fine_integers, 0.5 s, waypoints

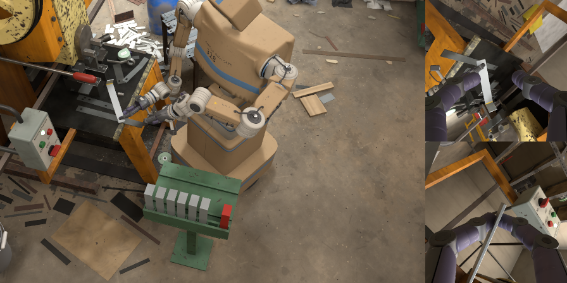R 517 -211 60, 99 -9 -10, 13 78 61, 0, tips 0 -7 145, 0 6 145. L 513 13 239, 34 -59 -74, 86 -13 50, 35, tips 0 26 146, 0 -25 147. Base. Camera 1111 885 1655, -42 -37 -83, -71 70 5
51672,-21055,6016,6222,15762,4346,0,0,-709,14520,0,641,14547,51292,1255,23900,19337,14247,-1061,3503,0,2621,14586,0,-2542,14670,0,0,0

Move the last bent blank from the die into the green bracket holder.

53852,-8339,8566,-224,17887,5918,7,0,2167,12676,0,-3114,11716,57421,10442,31380,19278,7656,1423,3556,0,2639,14589,0,-2577,14678,0,5,0
